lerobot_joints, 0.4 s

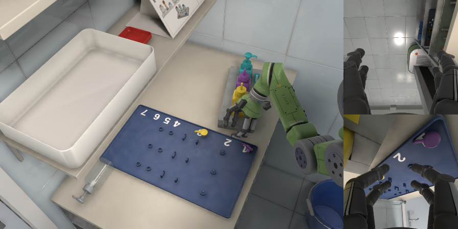R joints 48 -11 37 74 161 134 -51, 406 -375 917, 28 42 -86, -78 63 5, 39, tips 19 -28 146, 18 27 146, -18 28 146, -18 -28 147. L joints 23 -17 84 43 55 -142 123, 468 360 1043, 0 0 -100, 0 -100 0, 126, tips 18 74 147, 18 -74 147, -18 -74 147, -18 74 147. Torso joints 833. Base. Camera 189 321 1873, 37 -52 -77, -86 -51 -7
{"right_j1.pos": 48.2, "right_j2.pos": -10.9, "right_j3.pos": 36.6, "right_j4.pos": 74.1, "right_j5.pos": 161.2, "right_j6.pos": 134.0, "right_j7.pos": -51.3, "right_grip.pos": 31, "right_thumb_x.pos": 18.7, "right_thumb_y.pos": -27.7, "right_thumb_z.pos": 146.5, "right_index_x.pos": 18.4, "right_index_y.pos": 27.4, "right_index_z.pos": 146.5, "right_middle_x.pos": -18.4, "right_middle_y.pos": 27.6, "right_middle_z.pos": 146.4, "right_ring_x.pos": -18.4, "right_ring_y.pos": -27.9, "right_ring_z.pos": 146.6, "left_j1.pos": 22.8, "left_j2.pos": -17.0, "left_j3.pos": 84.0, "left_j4.pos": 42.9, "left_j5.pos": 55.4, "left_j6.pos": -141.9, "left_j7.pos": 122.6, "left_grip.pos": 100, "left_thumb_x.pos": 18.4, "left_thumb_y.pos": 74.0, "left_thumb_z.pos": 146.6, "left_index_x.pos": 18.4, "left_index_y.pos": -74.1, "left_index_z.pos": 146.5, "left_middle_x.pos": -18.4, "left_middle_y.pos": -74.1, "left_middle_z.pos": 146.5, "left_ring_x.pos": -18.4, "left_ring_y.pos": 74.1, "left_ring_z.pos": 146.5, "t1.pos": 832.5, "forward.pos": 0.0, "left.pos": 0.0, "turn_left.pos": 0.0}

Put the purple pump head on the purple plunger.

{"right_j1.pos": 56.9, "right_j2.pos": -8.8, "right_j3.pos": 39.5, "right_j4.pos": 61.3, "right_j5.pos": 156.1, "right_j6.pos": 148.4, "right_j7.pos": -83.1, "right_grip.pos": 31, "right_thumb_x.pos": 18.8, "right_thumb_y.pos": -27.9, "right_thumb_z.pos": 146.5, "right_index_x.pos": 18.4, "right_index_y.pos": 27.5, "right_index_z.pos": 146.4, "right_middle_x.pos": -18.4, "right_middle_y.pos": 28.1, "right_middle_z.pos": 146.3, "right_ring_x.pos": -18.4, "right_ring_y.pos": -28.0, "right_ring_z.pos": 146.6, "left_j1.pos": 22.7, "left_j2.pos": -17.0, "left_j3.pos": 84.0, "left_j4.pos": 42.9, "left_j5.pos": 55.4, "left_j6.pos": -141.9, "left_j7.pos": 122.6, "left_grip.pos": 100, "left_thumb_x.pos": 18.4, "left_thumb_y.pos": 74.0, "left_thumb_z.pos": 146.6, "left_index_x.pos": 18.4, "left_index_y.pos": -74.1, "left_index_z.pos": 146.5, "left_middle_x.pos": -18.4, "left_middle_y.pos": -74.1, "left_middle_z.pos": 146.5, "left_ring_x.pos": -18.4, "left_ring_y.pos": 74.1, "left_ring_z.pos": 146.5, "t1.pos": 832.5, "forward.pos": 0.0, "left.pos": 0.1, "turn_left.pos": 0.0}
